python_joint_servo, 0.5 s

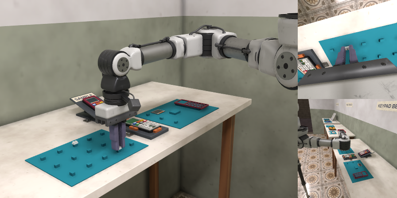R joints 31 92 -93 116 91 -87 -96, 637 198 26, 0 0 -100, 0 100 0, 12. Torso joints 599. Base. Camera 75 740 386, 61 -74 -29, -77 -64 -1
arm.servo_j([0.543, 1.610, -1.621, 2.017, 1.583, -1.512, -1.668])
arm.gripper.move(0.012)
torso.move(0.599)
base.move(0.000, 0.000, 0.000)

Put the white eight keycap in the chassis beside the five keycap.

arm.servo_j([0.566, 1.627, -1.586, 2.027, 1.613, -1.534, -1.681])
arm.gripper.move(0.010)
